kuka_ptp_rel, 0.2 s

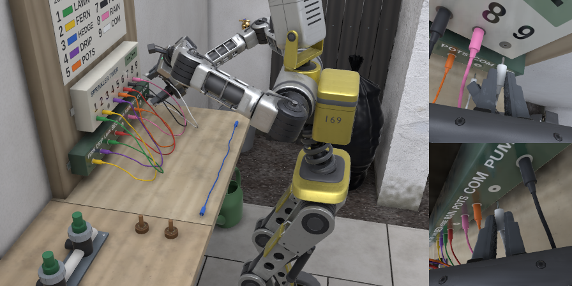R joints 92 55 -113 99 -122 11 -94, 584 -174 90, 68 53 -51, 3 -72 -69, 11. L joints 108 -8 -107 70 -115 55 -74, 582 -159 208, 72 -26 -64, 4 -91 42, 11. Torso joints 411. Base. Camera -68 1314 909, 23 -82 -53, -96 -27 0

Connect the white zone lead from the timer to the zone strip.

R: PTP_REL {A1 0.63, A2 -0.53, A3 -0.79, A4 -0.66, A5 0.98, A6 -0.46, A7 -0.49}
R: GRIP(0.5)
L: PTP_REL {A1 -0.17, A2 -0.11, A3 0.00, A4 -0.60, A5 0.15, A6 -0.21, A7 -0.48}
L: GRIP(0.4)
